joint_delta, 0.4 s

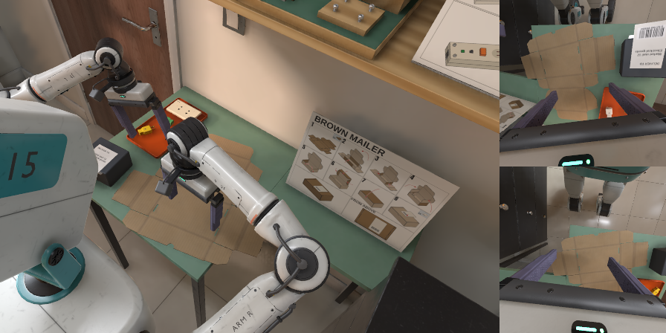R joints 115 18 -85 99 -64 98 -96, 372 -24 217, 0 0 -100, 0 100 0, 128. L joints 91 54 -66 91 -76 101 -123, 488 253 190, 6 -31 -95, -25 92 -31, 128. Torso joints 272. Base. Camera 68 -341 955, 53 31 -79, 60 -80 9

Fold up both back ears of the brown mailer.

R500500500499501501500500 L597450377482475544518500 T499 B500500500
